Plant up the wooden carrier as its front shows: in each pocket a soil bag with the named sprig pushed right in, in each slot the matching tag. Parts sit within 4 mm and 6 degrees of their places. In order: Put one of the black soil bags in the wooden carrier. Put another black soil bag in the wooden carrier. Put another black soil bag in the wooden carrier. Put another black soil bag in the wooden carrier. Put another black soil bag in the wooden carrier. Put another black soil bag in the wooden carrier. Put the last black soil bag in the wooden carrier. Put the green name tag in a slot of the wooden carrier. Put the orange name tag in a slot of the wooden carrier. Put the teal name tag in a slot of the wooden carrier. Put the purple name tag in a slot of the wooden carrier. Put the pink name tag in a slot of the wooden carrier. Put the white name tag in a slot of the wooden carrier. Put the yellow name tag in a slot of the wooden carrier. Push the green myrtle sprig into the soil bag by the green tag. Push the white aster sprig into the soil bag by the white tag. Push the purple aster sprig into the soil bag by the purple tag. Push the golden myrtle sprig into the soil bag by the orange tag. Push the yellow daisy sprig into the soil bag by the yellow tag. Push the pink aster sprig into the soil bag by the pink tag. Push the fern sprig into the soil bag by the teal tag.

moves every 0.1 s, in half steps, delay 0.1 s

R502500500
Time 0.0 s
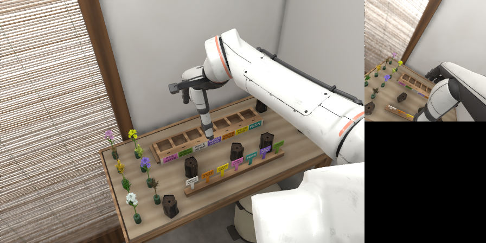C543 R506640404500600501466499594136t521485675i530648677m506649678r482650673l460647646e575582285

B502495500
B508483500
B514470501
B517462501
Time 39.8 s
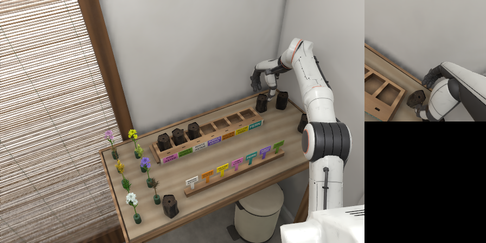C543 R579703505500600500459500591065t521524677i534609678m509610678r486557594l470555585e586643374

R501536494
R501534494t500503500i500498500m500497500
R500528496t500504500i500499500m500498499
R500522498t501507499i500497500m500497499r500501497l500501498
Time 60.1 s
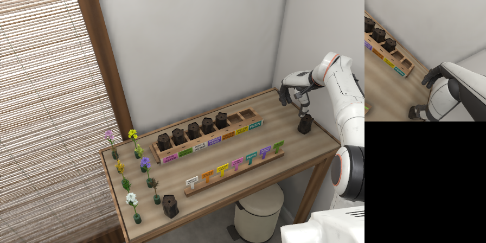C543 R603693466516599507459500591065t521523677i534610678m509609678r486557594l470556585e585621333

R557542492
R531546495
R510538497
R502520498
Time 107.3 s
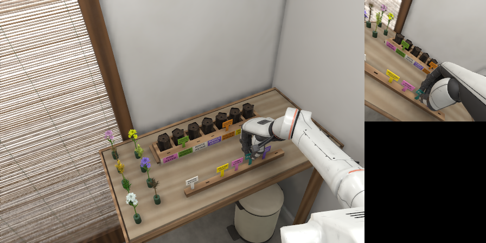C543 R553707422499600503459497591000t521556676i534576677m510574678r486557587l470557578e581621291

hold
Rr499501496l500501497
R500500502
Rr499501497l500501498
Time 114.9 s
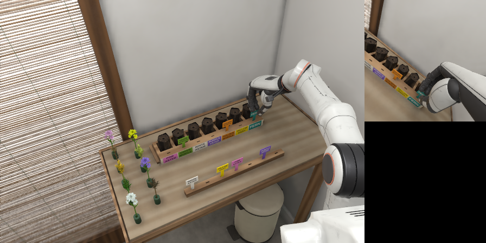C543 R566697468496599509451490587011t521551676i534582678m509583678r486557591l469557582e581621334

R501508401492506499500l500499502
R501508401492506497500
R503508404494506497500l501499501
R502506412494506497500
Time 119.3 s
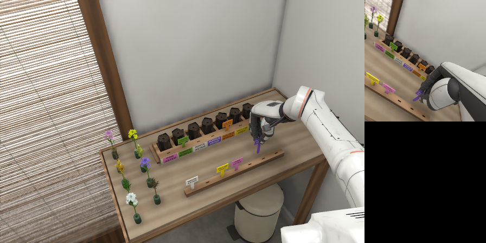C543 R559696433499600503459497591000t521556676i533574678m509576678r486561580l469560572e579619299

R409492554504502502500
R409494554506502503500
R409492554506502503500
R411492554506504503500
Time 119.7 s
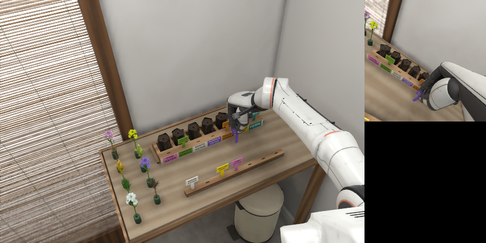C543 R540694445499600504461496592000t521556676i533574678m509576678r486561579l469560572e580618311

R420494549
R431498542
R450506531
R468514518
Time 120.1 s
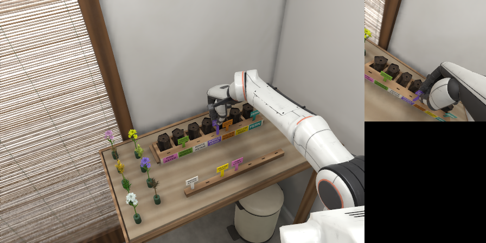C543 R523693455498600505462494592000t521556676i533574678m509576678r486561579l469560572e576619324

R487510507
hold
hold
R502500498502500502500
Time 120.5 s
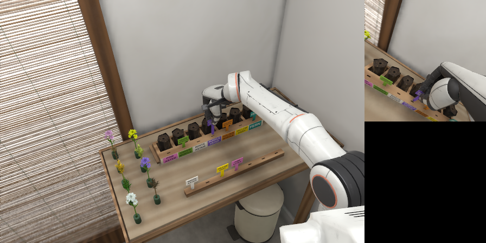C543 R520695457498600506462493592000t521556676i533574678m509576678r486561579l469560572e574620328

hold
hold
R502498498
Rm499495497
R502496498
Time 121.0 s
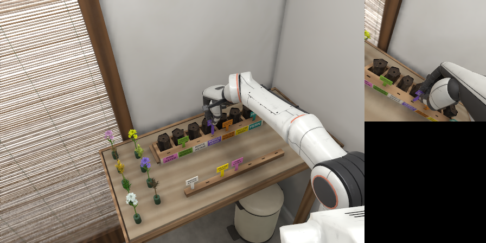C543 R520695457497600507462493592000t521556676i533574678m509576678r486561579l469560572e574620327

hold
R504498498
hold
R502498498
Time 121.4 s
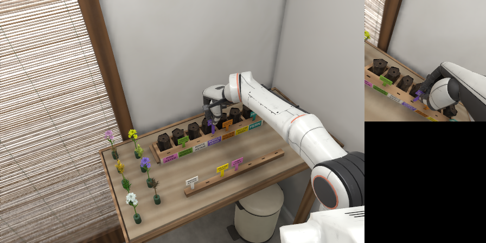C543 R521695457497600507462493592000t521556676i533574678m509576677r486561579l469560572e574620327

hold
R500500498
R498506498
R498510498
R498508498
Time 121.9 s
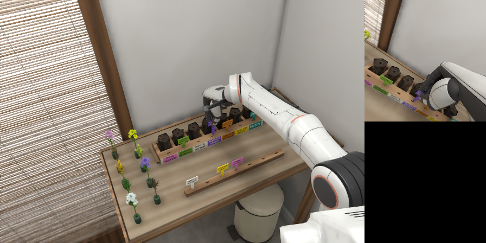C543 R520696457497600507462493592000t521556676i533574678m509576677r486561579l469560572e574620327

R500506498
R500506498
R502508500
R502510500
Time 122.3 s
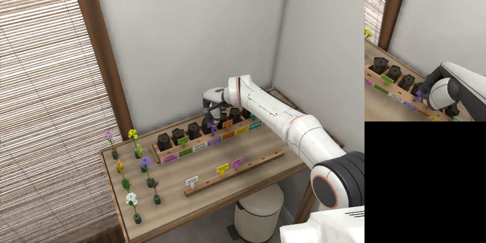C543 R520698457497600507462493592000t521556676i533574678m509576677r486561579l469560572e574620328

R502510498
R502510496
R502510496502500500500
R502510498
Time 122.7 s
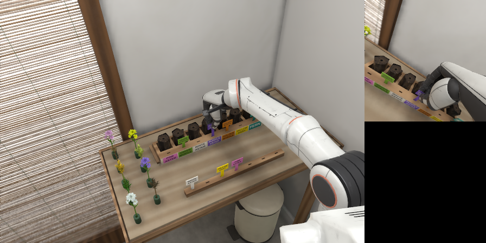C543 R520701457497600507462493592000t521556676i533574678m509576677r486561579l469560572e574620328

R502508498502500500500
R502510498
R502510496502500502500
R500510496
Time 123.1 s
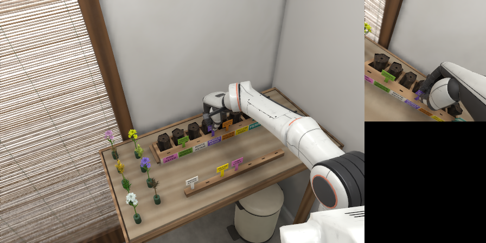C543 R520703457497600508462491592000t521556676i533574678m509576677r486561579l469560572e574620328

R502508498502500500500
R502508498502500500500
hold
R502498498500500500500
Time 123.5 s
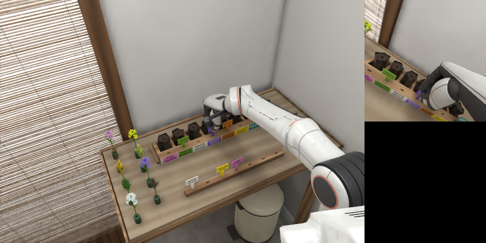C543 R520705456496599509462490592000t521556676i533574678m509576677r486561579l469560572e574620327

hold
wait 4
Rt500508498i499496499m500497499
Rt500503499i500499499m500499499
Rt500499500i500501500m500501500
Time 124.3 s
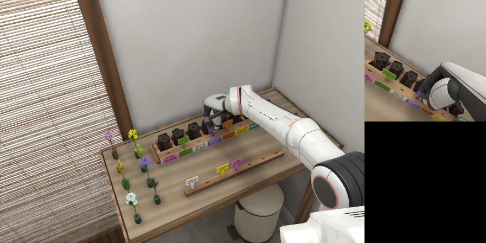C543 R520705456496600509462490592000t521556676i533575678m509576677r486561579l469560572e574620327

Rt500499500m500501500
Rt500498500i500502500m500502500
Rt500498500i500502500m500502500
Rt500498500i500502500m500502500
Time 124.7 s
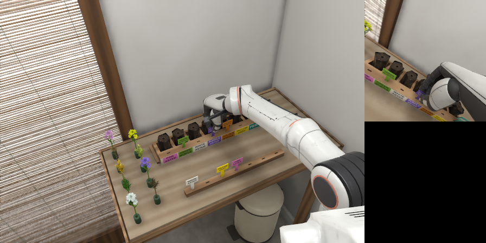C543 R520705456496600509462490592002t521554676i534577678m509578677r486561579l469560572e574620327

R500498498i500504500m500502500r500497504l501498504
R500494498t501499500r500496505l500498504
R500472498r500498508l501497508
R505452494r500499505l500499505
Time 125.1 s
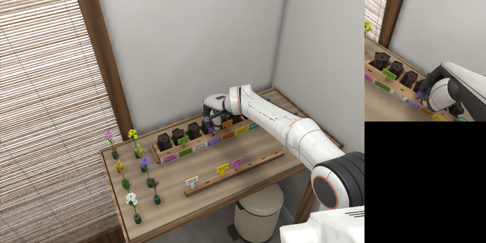C543 R520704456496600509462490592007t521552676i534581678m509580677r486558584l469557576e574620327

R518454466m500501500r500500503
R532470433498498500500t500497500i500503500m500504500r500500503l501500502
R540486410496498500500t500496500i500504500r500500503l501500502
R545498402494498497500i500503500r500500503l501500502
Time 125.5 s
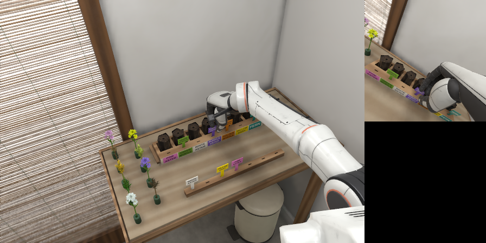C543 R525696447496600509461490592011t521550676i534583678m509583677r486558590l469556581e577618319

R548506401492498497500r500500503l500500502
R545506402492498497500l500500502
R540506412492498497500l500499502
R535508423l501499501
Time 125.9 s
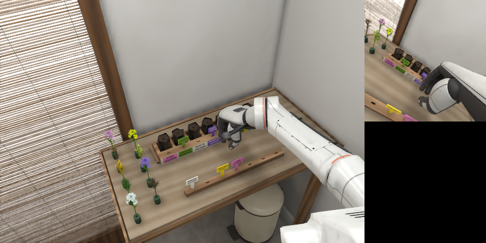C543 R534697426497600506460493592015t521548676i534585678m509584677r486557593l469556584e584619299

R527514443494498497500
R518518464
R510514483
hold
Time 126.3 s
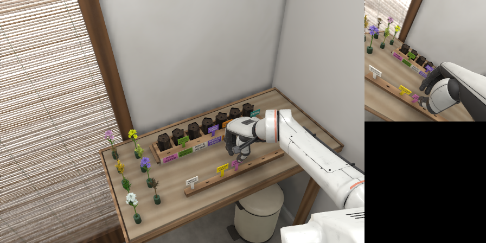C543 R539700415498600504459496591015t521548676i534585678m509584677r486557593l470555584e587622287

hold
hold
hold
hold
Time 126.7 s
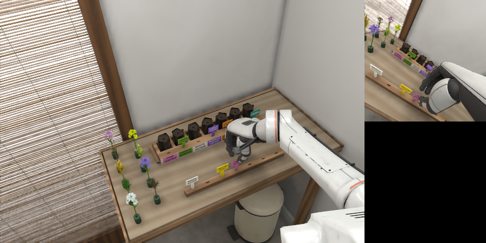C543 R539700415498600503459497591015t521548676i534585678m509584677r486557593l470555584e587622286

R500500500
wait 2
R502516502
R502530502
R502532502
R502522500500500500500
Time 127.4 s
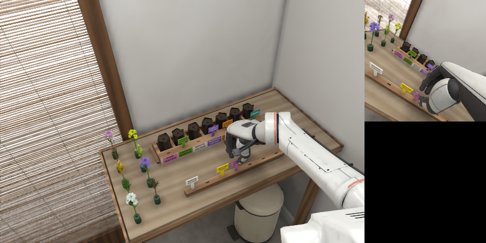C543 R539704415499600503459497591015t521548676i534585678m509584677r486557593l470555584e587622288

R502514498
hold
hold
Rt500502500i500498500m500498500
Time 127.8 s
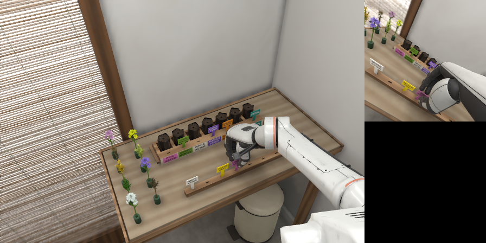C543 R539707415499600503459497591015t521548676i534585678m509584677r486557593l470555584e586622288

Rt500504500i500495500m500496500
Rt500504500
Rt500504500i500495500m500496500
Rt500504500i500495500m500496500
Rt500504500i500495500m500496500
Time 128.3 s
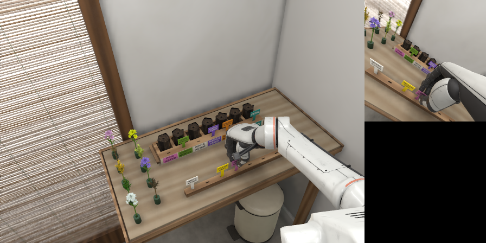C543 R539707415499600503459497591006t521553676i534579678m509580677r486557593l470555584e586622288

Rt500504500i500495500m500496500
Rt499500500i500499500m500501500
Rt500504498i499498499m500499499r500500499l500500499
Rt501509497i499497498m500497498r500500496l500500497
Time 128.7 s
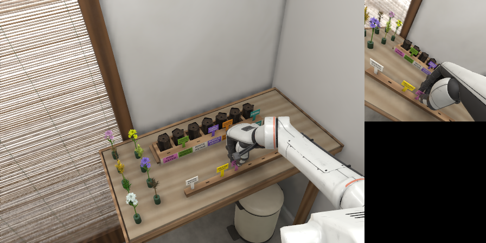C543 R539707415499600503459497591000t521555677i534575679m509577678r486557593l470555584e586622288

Rt501511497i499496498m500495498l501501496
Rr500500496l501501496
Ri499495498m499495498r500500496l501501496
Rt501509497r500500496l501501497
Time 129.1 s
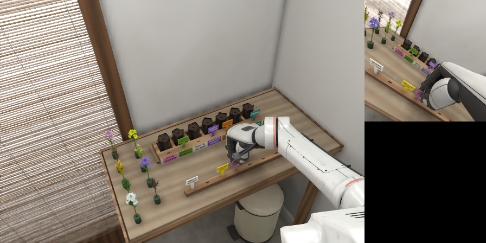C543 R539707415499600503459497591000t521557676i534575678m509577677r486557589l470556580e586622288

Rr500501496l500501497
R500494500r499501496l500501497
R500474500
R494452501r499501497l500501497
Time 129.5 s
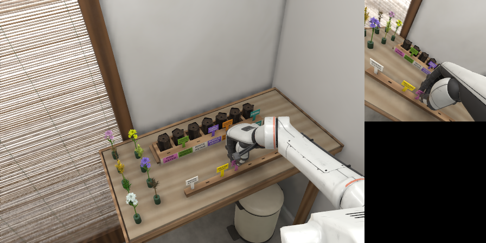C543 R539707415499600503459497591000t521557676i534575678m508577677r486558584l470558576e586622288

R469448511
R441458520r500502498l500501498
R418476529502500500500
R404486531r500502498
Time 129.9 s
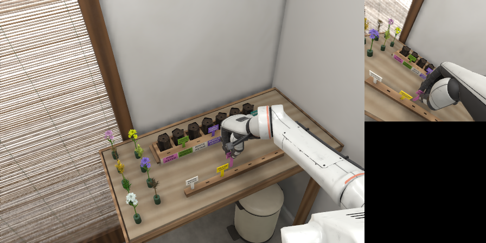C543 R533697417499600503459497591000t521557676i534575678m508577677r486559581l469559573e587621291

R398492533502502502500
R396494532504502502500
R398494533504502502500
R400492533504502502500
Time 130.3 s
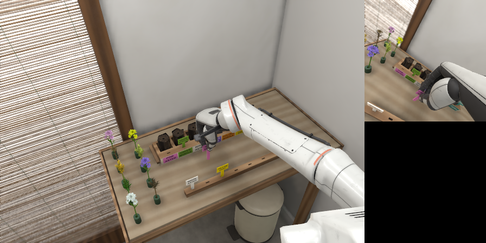C543 R511695425499600504460496592000t521557676i534575678m508577677r486561579l469559572e583618306

R400492533504502502500
R400494531
R408496528504500504500
R423498525
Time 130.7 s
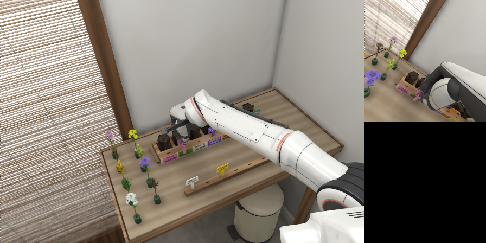C543 R488693432499600505462495592000t521557676i534575678m508577677r486561579l469559572e572619321

R446504518504502502500
R466512512
R487510505
hold
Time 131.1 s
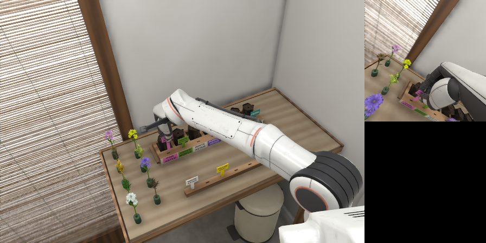C543 R475695436499600507463493593000t521557676i534575678m508577677r486561579l469559572e564621328

R504498498
hold
hold
hold
hold
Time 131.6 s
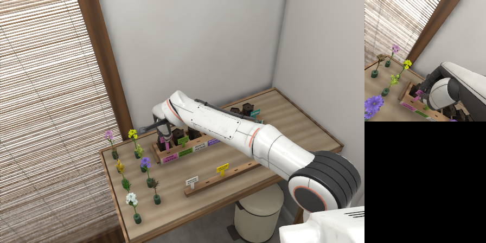C543 R475695437498600507463492592000t521557676i534575678m508577677r486561579l469559572e564621329

R504496498
hold
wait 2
R502502498
R502506498
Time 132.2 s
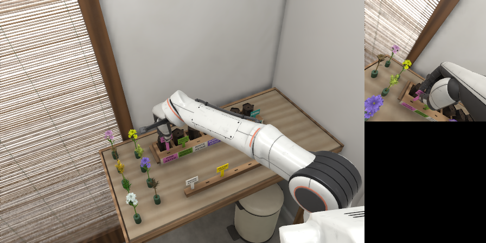C543 R475695437498600507463492592000t521557676i534575678m508577677r486561579l469559572e564621328

R502508496
R502508496
R502506496
R502506498
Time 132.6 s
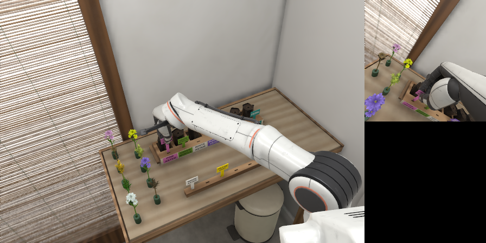C543 R475697436498600507463492592000t521557676i534575678m508577677r486561579l469559572e564621328

R502508500
R502510500
R504510498
R504508498
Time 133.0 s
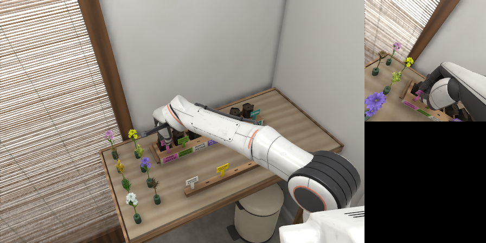C543 R475700436498600507463493592000t521557676i534575678m508577677r486561579l469559572e564621329

R502508498
R502510498502500502500
R502510496
R504510496
